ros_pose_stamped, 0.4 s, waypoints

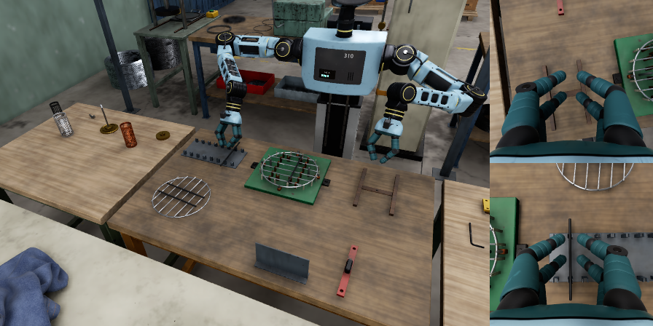R 464 -367 87, 54 -3 -84, -5 -100 0, 16, tips 19 -16 131, 19 16 131, -19 16 131, -19 -16 131. L 491 213 165, 51 -12 -85, -22 -98 0, 14, tips 19 15 131, 19 -15 131, -19 -15 131, -19 15 131. Base. Camera 1482 167 871, -72 -32 -61, -37 93 -6
right_pose: {position: {x: 0.4640, y: -0.3670, z: 0.0870}, orientation: {x: 0.959, y: -0.024, z: 0.283, w: 0.007}}
right_gripper: {position: 0.0161}
right_thumb: {thumb_x: 0.0185, thumb_y: -0.0163, thumb_z: 0.1314}
right_index: {index_x: 0.0186, index_y: 0.0160, index_z: 0.1311}
right_middle: {middle_x: -0.0186, middle_y: 0.0163, middle_z: 0.1308}
right_ring: {ring_x: -0.0186, ring_y: -0.0159, ring_z: 0.1310}
left_pose: {position: {x: 0.4913, y: 0.2133, z: 0.1651}, orientation: {x: 0.956, y: -0.106, z: 0.272, w: 0.031}}
left_gripper: {position: 0.0143}
left_thumb: {thumb_x: 0.0186, thumb_y: 0.0152, thumb_z: 0.1307}
left_index: {index_x: 0.0186, index_y: -0.0153, index_z: 0.1311}
left_middle: {middle_x: -0.0186, middle_y: -0.0152, middle_z: 0.1313}
left_ring: {ring_x: -0.0186, ring_y: 0.0152, ring_z: 0.1310}
base: {forward: 0.0000, left: 0.0000, turn_left: 0.000}

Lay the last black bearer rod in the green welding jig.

right_pose: {position: {x: 0.4638, y: -0.3627, z: 0.0392}, orientation: {x: 0.959, y: -0.025, z: 0.283, w: 0.007}}
right_gripper: {position: 0.0163}
right_index: {index_x: 0.0186, index_y: 0.0162, index_z: 0.1313}
right_middle: {middle_x: -0.0186, middle_y: 0.0164, middle_z: 0.1307}
right_ring: {ring_x: -0.0186, ring_y: -0.0160, ring_z: 0.1310}
left_pose: {position: {x: 0.4912, y: 0.2134, z: 0.1651}, orientation: {x: 0.956, y: -0.106, z: 0.272, w: 0.031}}
left_gripper: {position: 0.0140}
left_thumb: {thumb_x: 0.0186, thumb_y: 0.0156, thumb_z: 0.1307}
left_index: {index_x: 0.0186, index_y: -0.0150, index_z: 0.1310}
left_middle: {middle_x: -0.0186, middle_y: -0.0151, middle_z: 0.1314}
left_ring: {ring_x: -0.0186, ring_y: 0.0146, ring_z: 0.1309}
base: {forward: 0.0000, left: 0.0001, turn_left: 0.000}
